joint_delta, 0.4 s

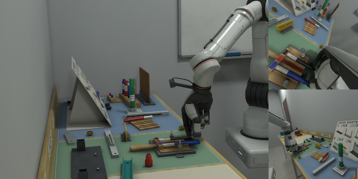R joints -40 0 121 -43 85 110, 403 206 14, -1 27 -96, 6 -96 -27, 13, tips 24 42 155, 25 91 156, 9 62 104, -14 58 90, -31 56 81. Torso joints 340. Base. Camera 683 1458 483, -5 -98 -21, -100 6 -3

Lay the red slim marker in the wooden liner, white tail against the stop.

R511468475471552405499t500500500i500500500m500500501r500499504l501500503 B500500500
